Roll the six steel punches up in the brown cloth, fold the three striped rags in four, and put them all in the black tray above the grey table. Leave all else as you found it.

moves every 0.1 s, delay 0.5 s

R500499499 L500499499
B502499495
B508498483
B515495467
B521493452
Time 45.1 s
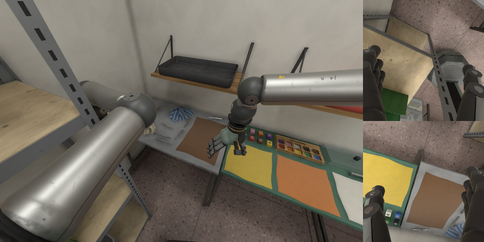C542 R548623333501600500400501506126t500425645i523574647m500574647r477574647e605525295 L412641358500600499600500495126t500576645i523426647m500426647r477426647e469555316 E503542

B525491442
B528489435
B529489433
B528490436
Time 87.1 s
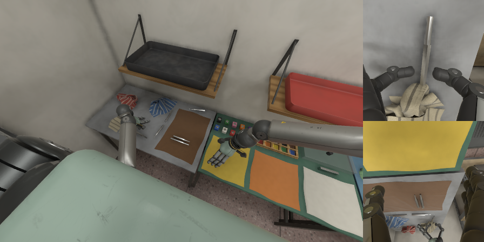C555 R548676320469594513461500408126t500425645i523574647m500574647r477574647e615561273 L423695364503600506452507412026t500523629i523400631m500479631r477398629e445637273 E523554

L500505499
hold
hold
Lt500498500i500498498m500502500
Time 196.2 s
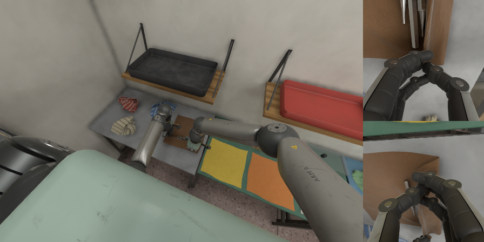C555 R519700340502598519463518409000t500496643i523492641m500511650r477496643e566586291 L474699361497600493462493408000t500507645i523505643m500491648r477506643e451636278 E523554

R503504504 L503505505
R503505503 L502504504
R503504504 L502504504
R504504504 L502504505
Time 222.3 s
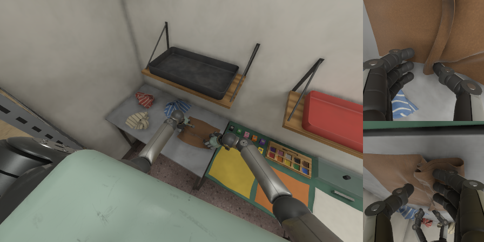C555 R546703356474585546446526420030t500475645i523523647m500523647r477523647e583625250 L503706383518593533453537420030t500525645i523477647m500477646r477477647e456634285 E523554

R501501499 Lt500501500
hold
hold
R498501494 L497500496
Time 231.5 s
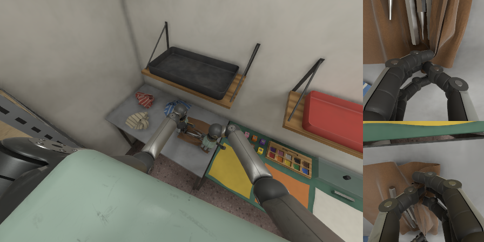C555 R540701342496599512449508414000t500493645i523492642m500510649r477496644e570622260 L499702372505600508450510414000t500508646i523506643m500492648r477510641e458633286 E523554

R500499499
R501498500501500500500 L500498500501500499500
R504496505505500500500 L502496503503500498500
R508494509508500500500 L504494506505500497500
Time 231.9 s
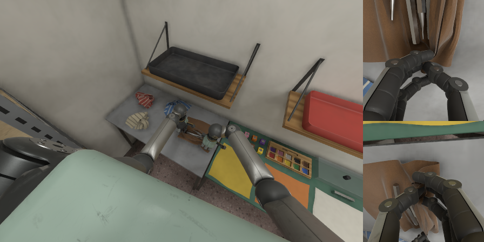C555 R540700342497599514449510414000t500493645i523492642m500510649r477496644e571622260 L499701372505600509450510414000t500508646i523506643m500492648r477510641e458633285 E523554

R509493510509500500500 L505493508506501497500
R509494511509501500500 L505493508506501497500
R510496511509501500500 L504495509505500497500
R510497512508500500500 L505497510505500497500
R510498512506500500500 L505499510504500498500
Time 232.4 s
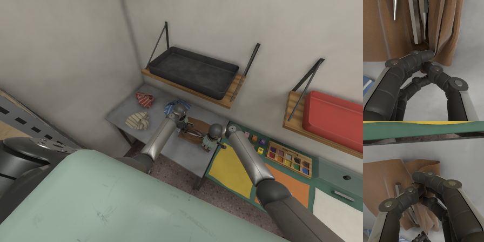C555 R541700344498598518450514415000t500493645i523492642m500510649r477496644e574623258 L500700373507599512450514414000t500508646i523506643m500491648r477510641e458633285 E523554

R510500512505500500500 L505501511503500499500
R510501512505501500500 L506501512502500499500
R510501512505501500500 L506502512502500499500
R510502512505500500500 L506503512502500499500
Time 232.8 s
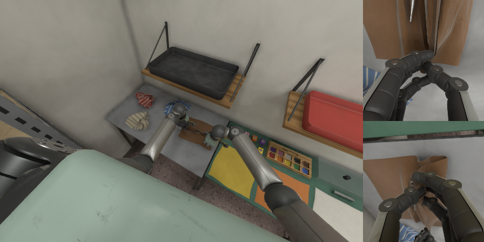C555 R545698350497595530449525418000t500493645i523492642m500510649r477496645e580622256 L502698378512597519451523416000t500508646i523506643m500491648r477510641e457633285 E523554

R510503512504500501500 L506503511502500499500
R510503512504501501500 L506503511502500499500
R509502511504501500500 L505503510502500499500
L502501506t500481489
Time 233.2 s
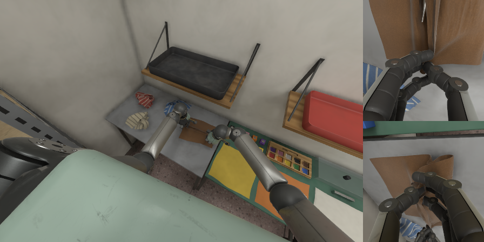C555 R548698356497593537449531420000t500493645i523492642m500510649r477497645e582621257 L505699383514596523451527417000t500508646i523506643m500491648r477510641e459632288 E523554

R501499501 Lt500485491
L500499498m500520491
Lt500506503i500488505m500506497r500487506
R500499499 Li500487505r500486505
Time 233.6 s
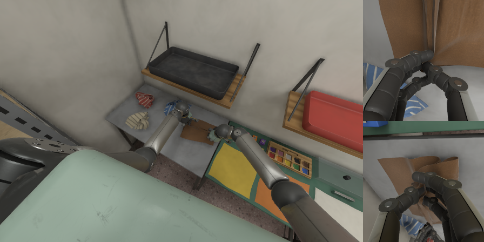C555 R552700361497591542449535421000t500494645i523492642m500511649r477495644e583619259 L508700388515595526452530418000t500501643i523507643m500491649r477510641e461629293 E523554

hold
Lm500506498
Lt500496498i500500499m500508497r500501500
Lt500497499i500501500m500507498r500501500
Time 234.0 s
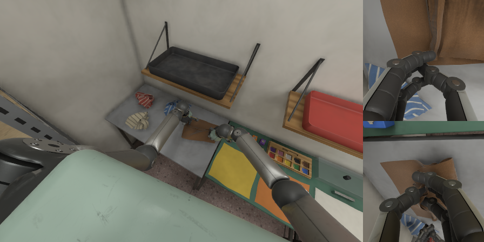C555 R552700362497590543449536422000t500495645i523492642m500511650r477495644e583619259 L508701389516595526452531418000t500500642i523509642m500489649r477509641e461629293 E523554

Lt500499499i500499500m500506497r500501500
Li500499501m500506498
Lr500499501
Lm500505498r500499500
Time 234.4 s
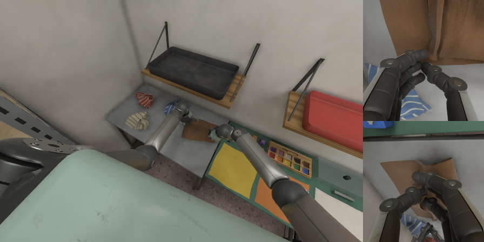C555 R553700362497590543449536422000t500495645i523492642m500511650r477495644e583619259 L509701389516595526452531418000t500505645i523497646m500491649r477496646e461629293 E523554

hold
Lt500499500
hold
Lt500499499i500501499
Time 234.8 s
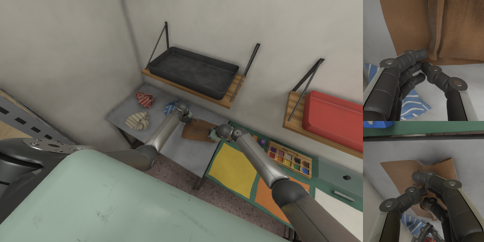C555 R553700362497590543449536422000t500495645i523492642m500511650r477495644e583619259 L509701389516595526452531418000t500505644i523497646m500491649r477498646e461629293 E523554

Lt500499499
hold
Lt500498499r500501500
hold
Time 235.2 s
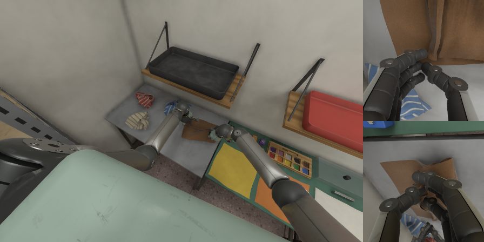C555 R553700362497590543449536422000t500495645i523492642m500511650r477495644e583619259 L509701389516595526452531418000t500505645i523496647m500492649r477497646e461629293 E523554

hold
hold
hold
hold
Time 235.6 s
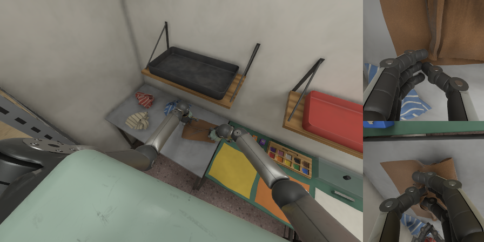C555 R552700362497590543449536422000t500495645i523492642m500511650r477495644e583619259 L509701389516595526452531418000t500506644i523498646m500492648r477497646e461629293 E523554

hold
hold
hold
Lt500499499
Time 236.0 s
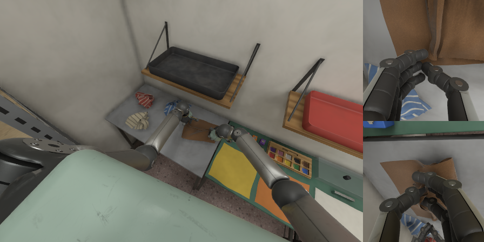C555 R552700362497590543449536422000t500495645i523492642m500511650r477495644e583619259 L509701389516595526452531418000t500506644i523498646m500492648r477498646e461629293 E523554

hold
hold
Lt500498499
R500501499 Lt500500499i500499500m500503498r500499500
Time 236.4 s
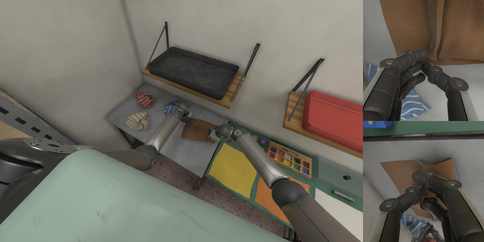C555 R553700362497590543449536422000t500495645i523492642m500511650r477495644e583619259 L509701389516595526452531418000t500506644i523498646m500492648r477498646e461629293 E523554

R501505499 Lt500507501i500492501m500496499r500492501
R502508500 Lt500517501i500485501m500488499r500486501
R502508500 Lt500518501i500486500r500486500
R501506500 Lt500515500i500485500m500487499r500485500
hold
Lt500504500
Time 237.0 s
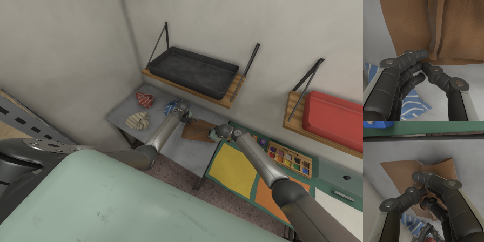C555 R553701362497590543449536422000t500495645i523492642m500511650r477495644e583619259 L509701389516595526452531418000t500506644i523497646m500492648r477497646e461629293 E523554

Lm500498500
hold
Rt500517490i500502501m500481492r500498499 Lm500501500
R500498499t500504496i500512504m500492495r500509502 L500498500t500499500
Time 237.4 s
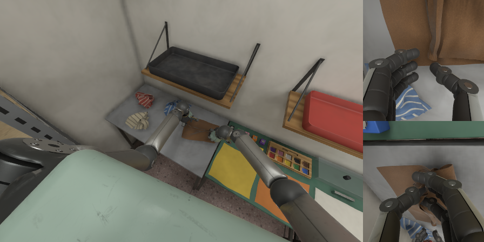C555 R553704363497590543449536422000t500495644i523492642m500512650r477494644e582619260 L509701389516595526452531418026t500523645i523481646m500480647r477481646e461629293 E523554

Rt500487499i500523504m500506497r500517502 L500497500
R501497499t500480501i500527504m500511498r500521502 L500497500
R500497500t500478501m500513498r500517501 L500498500
R500497500t500486501i500513501m500509499r500516501 L500498500
R500495499t500494500m500503499 L500497500
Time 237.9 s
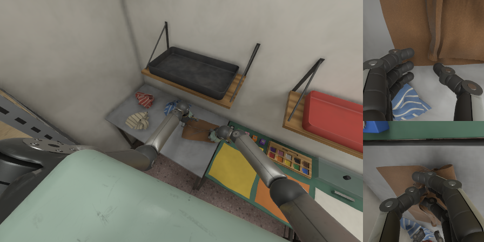C555 R553704363497590543449536422000t500495644i523493642m500512650r477494644e582619260 L509701389516595526452531418031t500525645i523477646m500477646r477477647e461629293 E523554

R501493499 L500496501
R501492500i500501500 L500496501
R501491500 L500497501
R502491501 L500496502
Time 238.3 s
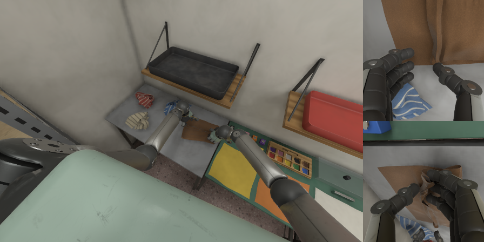C555 R553703363497590543449536422025t500478645i523519646m500521647r477515646e582619260 L509700390516595526452531418030t500524645i523477646m500477646r477477647e461629294 E523554

R504491503501500498500 L501495503
R507490506502500496500 L502495504
R510491509503501494500 L502495504
R509493509502502495500 L502496504
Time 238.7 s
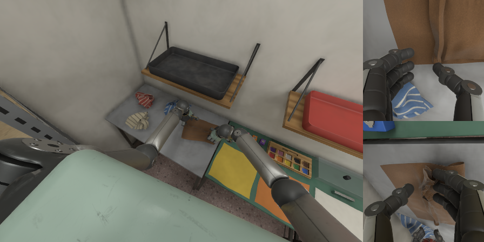C555 R554701363497590543449536422030t500475645i523523647m500523646r477523646e583618259 L509699390516595526452531418029t500524645i523477646m500477646r477477647e461629294 E523554

R504496504501501497500
hold
hold
hold
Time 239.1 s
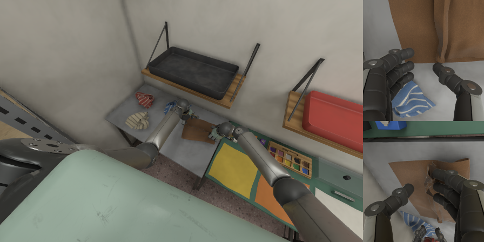C555 R556697366501589545450539423030t500475644i523523647m500523646r477523646e584617261 L509698392516595526452531418029t500524645i523477646m500477646r477477647e462627296 E523554

hold
hold
hold
hold
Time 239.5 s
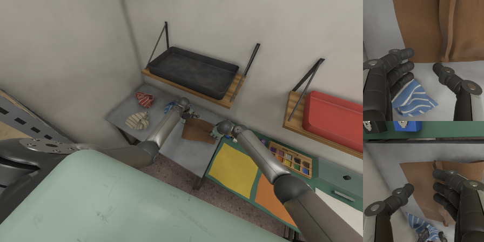C555 R558696368505588547451543424030t500475644i523523647m500523646r477523646e584616261 L510697393516595526452531418029t500524645i523477646m500477646r477477647e462627297 E523554

hold
hold
hold
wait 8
L500498499
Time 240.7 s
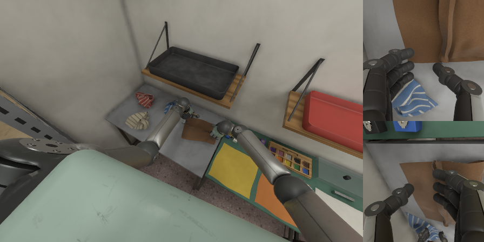C555 R558696368505588547451543424030t500475644i523523647m500523646r477523646e584616261 L510697393516595526452531418029t500524645i523477646m500477646r477477647e462627297 E523554

R500498499e498503500
Re499506500
hold
Re501507501 Le501507501
Re502511501 Le501511501
Re502513500 Le501514501
Re502513501 Le501514501
Re502514501 L500498499e502515501
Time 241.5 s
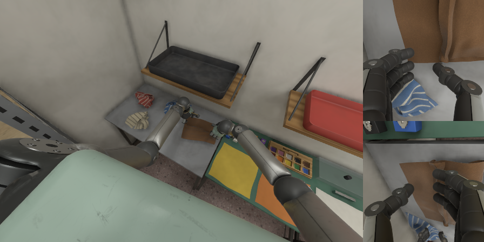C555 R558694368505588547451543424030t500475644i523523647m500523646r477523646e584617261 L510696393516595526452531418029t500524645i523477646m500477646r477477647e462627297 E523554

Re501516502 Le502517501
R500498500e501517502 Le502518502
Re500518502 Le502519502
Re500519502 Le503518502
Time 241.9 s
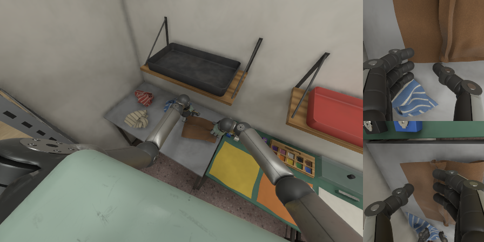C555 R558688368505588547451543424030t500475644i523523647m500523646r477523646e586617260 L510690393516595527452531418029t500524645i523477646m500477646r477477647e462628296 E523554

Re499519503 Le503518503
Re498518504 Le503518503
Re498518504 Le503517504
Re497518505 Le503517504
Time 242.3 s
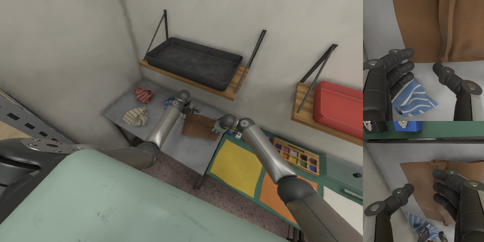C555 R558680368505588547451543424030t500475644i523523647m500523646r477523646e587616260 L510681393516595527452531418029t500524645i523477646m500477646r477477647e463628295 E523554

Re496518505 Le504517504
Re495518506 Le504517504
R500499499500500501500e494518506 Le504517505
Re494518507 Le504516505
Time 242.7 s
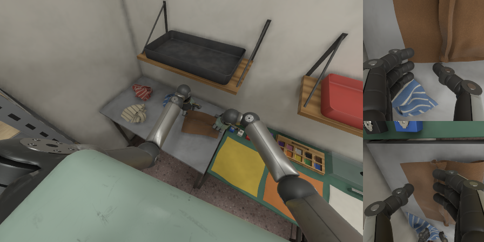C555 R558671368505588547451543424030t500475644i523523647m500523646r477523646e586616261 L510672393516595527452531418029t500524645i523477646m500477646r477477647e464627296 E523554

R499500499e492518508 Le504517505
Re492517509 Le504516506
Re492514508 L500499500e503514506
Re493511507 Le502511505
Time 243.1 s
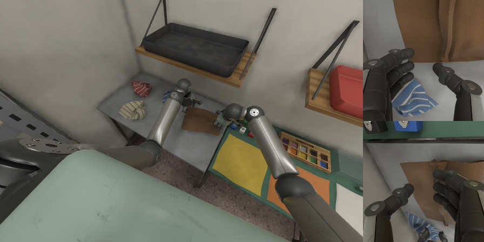C555 R558662368504588547450543424030t500475644i523523647m500523646r477523646e584615263 L510663393516595527452531418029t500524645i523477646m500477646r477477647e465626297 E523554

Re494508506 Le502508504
R500500499e496506506 Le502506504
Re497504505 L500500499
L500500499
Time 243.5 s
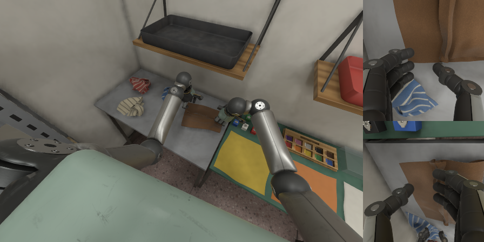C555 R558653368504588547450543424030t500475644i523523647m500523646r477523646e581615265 L510654393516595526452531418029t500524645i523477646m500477646r477477647e467625298 E523554

hold
hold
hold
B500500501
